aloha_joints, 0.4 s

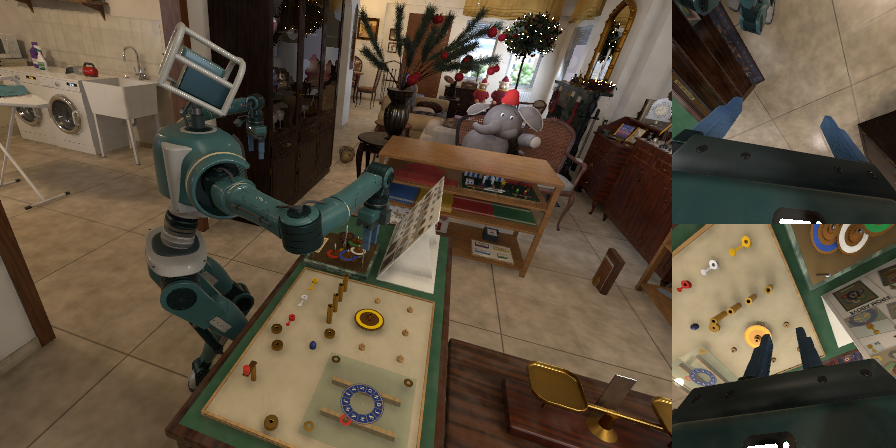R joints 102 76 -92 105 -85 97 -92, 416 -396 198, 2 0 -100, 86 51 2, 34. L joints 144 88 -121 128 -74 107 -133, 300 360 242, -1 0 -100, -9 100 0, 110. Torso joints 367. Base. Camera -107 -1097 714, 44 76 -47, 89 -46 9
[2.509, 1.532, -2.111, 2.234, -1.286, 1.862, -2.319, 1.00, 1.776, 1.322, -1.604, 1.826, -1.484, 1.701, -1.598, 0.31, 0.367, 0.000, 0.000, 0.000]

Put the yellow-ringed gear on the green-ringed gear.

[2.508, 1.531, -2.111, 2.234, -1.286, 1.862, -2.319, 1.00, 1.708, 1.505, -1.606, 1.748, -1.546, 1.656, -1.861, 0.31, 0.367, 0.000, 0.000, 0.000]
